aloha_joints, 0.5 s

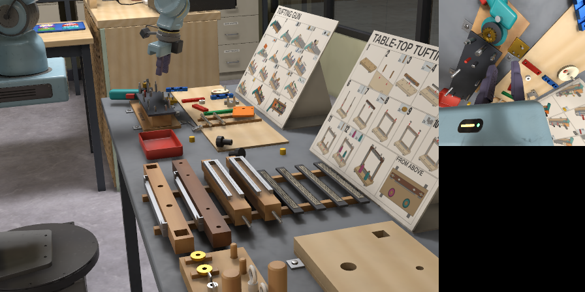R joints 17 40 -7 113 0 46 -5, 466 -154 861, -16 13 -98, 64 77 0, 26. Torso joints 521. Base. Camera 188 -1858 1218, 23 91 -33, 96 -26 -4
[0.299, 0.699, -0.121, 1.970, 0.004, 0.801, -0.089, 0.35, 0.521, 0.000, 0.000, 0.000]

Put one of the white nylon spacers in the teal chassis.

[0.306, 0.930, -0.097, 1.558, -0.127, 1.012, -0.215, 0.35, 0.521, 0.000, 0.000, 0.000]
